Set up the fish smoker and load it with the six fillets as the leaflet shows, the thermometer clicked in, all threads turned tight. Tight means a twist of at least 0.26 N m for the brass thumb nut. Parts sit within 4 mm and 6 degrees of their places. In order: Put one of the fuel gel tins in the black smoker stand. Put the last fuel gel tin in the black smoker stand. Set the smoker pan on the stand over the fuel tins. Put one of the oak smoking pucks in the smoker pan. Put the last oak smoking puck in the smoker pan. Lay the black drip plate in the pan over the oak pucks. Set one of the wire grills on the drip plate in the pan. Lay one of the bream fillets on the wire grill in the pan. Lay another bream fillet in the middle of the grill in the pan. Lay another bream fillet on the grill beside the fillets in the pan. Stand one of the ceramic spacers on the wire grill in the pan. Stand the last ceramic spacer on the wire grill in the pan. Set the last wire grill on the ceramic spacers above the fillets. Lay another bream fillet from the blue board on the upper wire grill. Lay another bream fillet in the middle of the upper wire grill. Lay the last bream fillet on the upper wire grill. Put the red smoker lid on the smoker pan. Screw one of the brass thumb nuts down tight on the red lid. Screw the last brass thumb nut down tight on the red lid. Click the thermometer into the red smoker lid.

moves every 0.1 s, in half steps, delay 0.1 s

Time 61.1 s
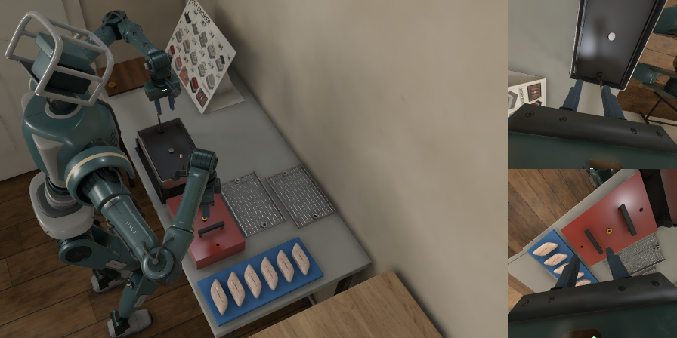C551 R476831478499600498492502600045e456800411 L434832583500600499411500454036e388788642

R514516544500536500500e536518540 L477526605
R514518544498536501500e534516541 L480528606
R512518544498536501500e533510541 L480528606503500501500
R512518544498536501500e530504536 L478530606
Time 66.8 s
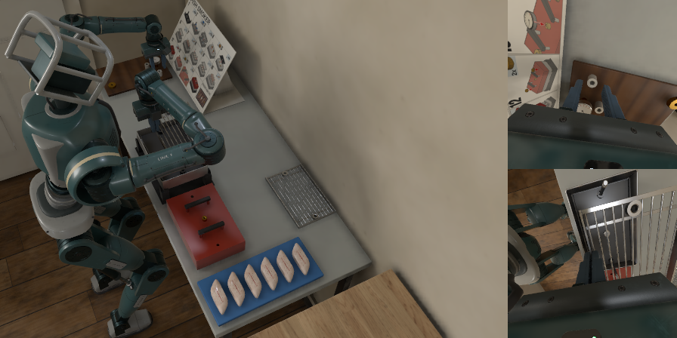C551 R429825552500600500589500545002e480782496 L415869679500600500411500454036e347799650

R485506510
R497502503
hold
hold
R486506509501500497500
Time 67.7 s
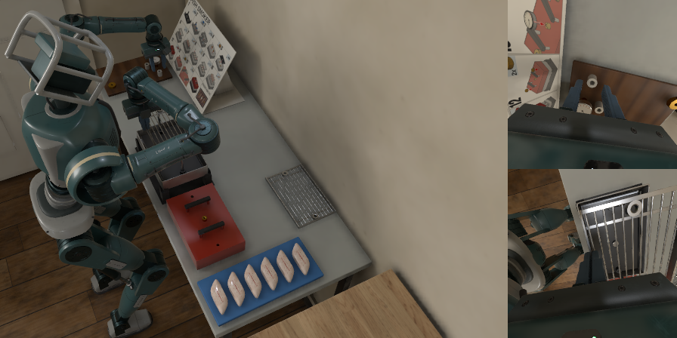C551 R421830557502600500589498545002e475782507 L415869679500600500411500454036e347799650

R497520503
R500518500
R499520498
R500520500
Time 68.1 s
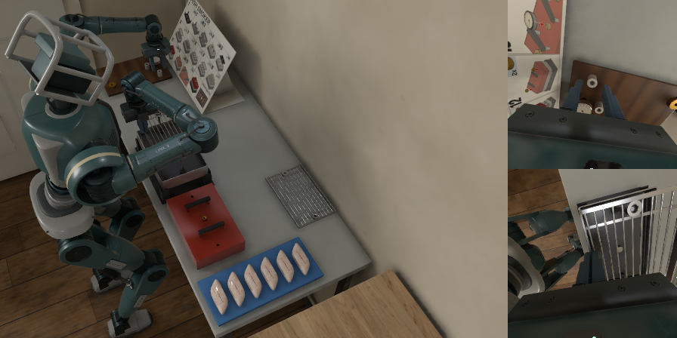C551 R420835558502600501589498545002e474784509 L415869679500600500411500454036e347799650

R500516500
R500508500
hold
hold
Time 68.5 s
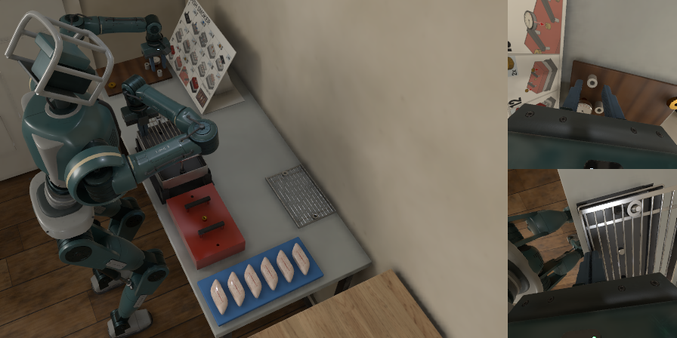C551 R420839558502600501589498545002e474786509 L415869679500600500411500454036e347799650

R502518499
R502536499
R500550500
R500554500
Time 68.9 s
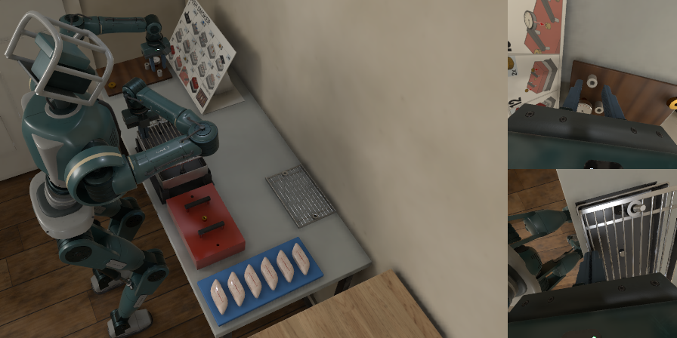C551 R420843558502600501589498545002e475788509 L415869679500600500411500454036e347799650

R500546500
R500532500
R500516500
R500504500500500500512
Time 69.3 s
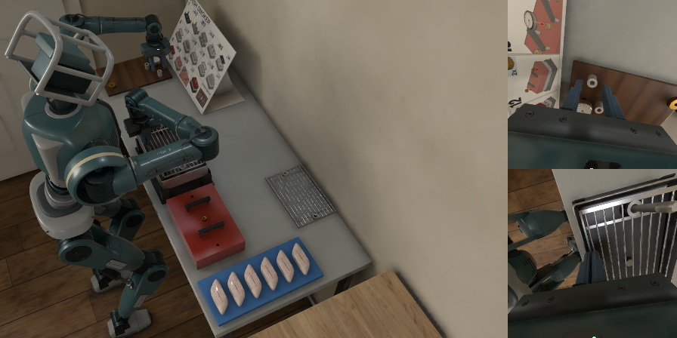C551 R420853558502600501589498545002e475794509 L415869679500600500411500454036e347799650

R500500500
hold
hold
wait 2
R500474500 L500490500
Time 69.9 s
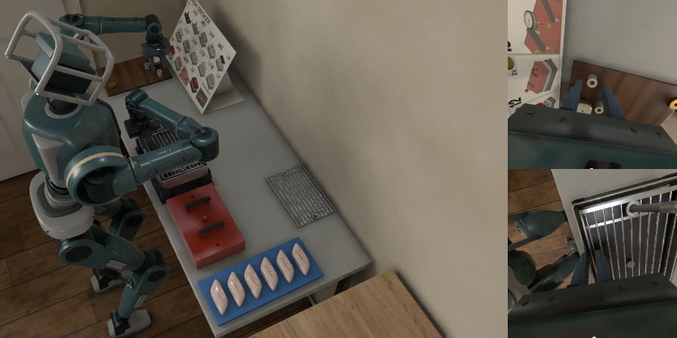C551 R420854558502600501589498545014e475794509 L415869679500600500411500454036e347799650

R503444497 L500484500
R512420487 L500496500
R524412474500500500533 L500512500
R543424454 L500512500
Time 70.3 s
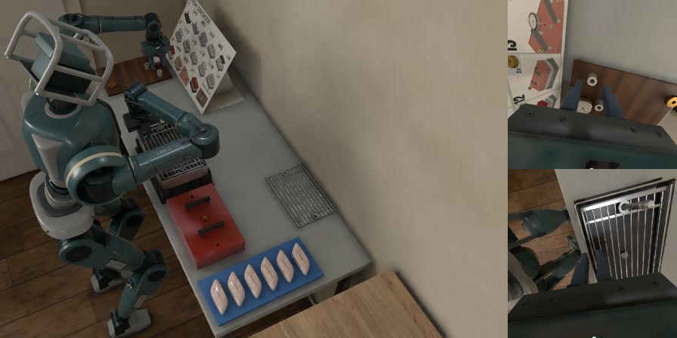C551 R421843557502600501589497545014e476788507 L415868679501600500411500454036e346798650

R557444436
R567470423
R572490420
R574506419
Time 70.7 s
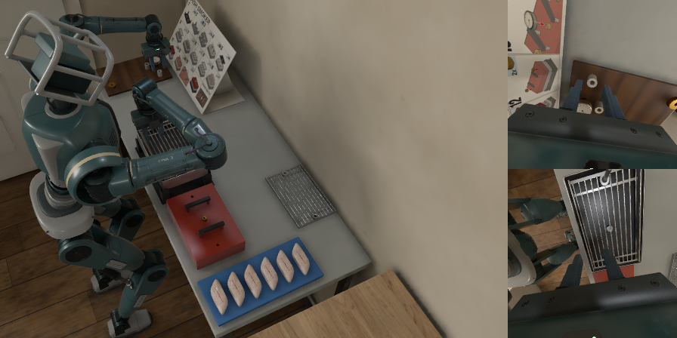C551 R432830544502600501589497545042e482783489 L415869679500600500411500454036e347799650

R572514420
R570520418
R567522417
R564524414498498501500e469518373
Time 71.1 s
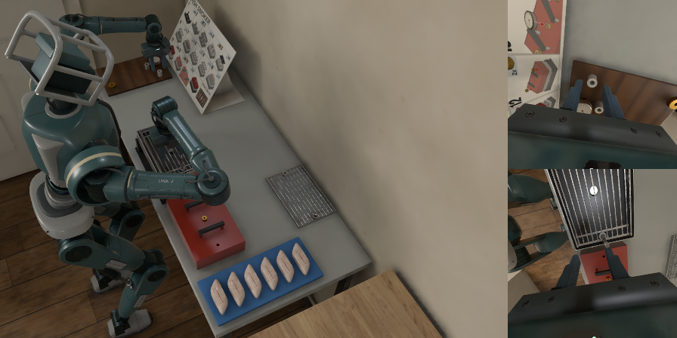C551 R448832526502600501589498545047e484788461 L415869679500600500411500454036e347799650

R563522412e457514379
R560522409e445512382
R555522407499500498500
R550522406
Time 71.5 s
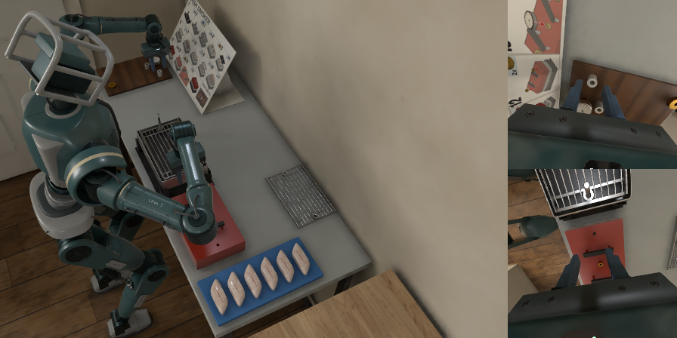C551 R462837507501600501589499546047e474792433 L415869679500600500411500454036e347799650

R547522403
R542522401
R538522401
R537522399498498501500
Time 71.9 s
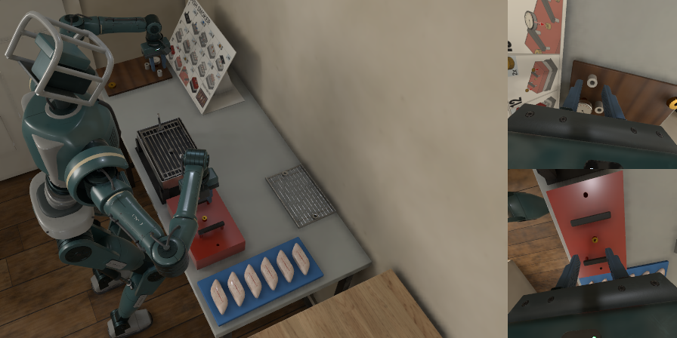C551 R472842485501600501589499546047e457793412 L415869679501600500411500454036e347799650

R532524396
R529522395
R527522396
R525524397e433494474
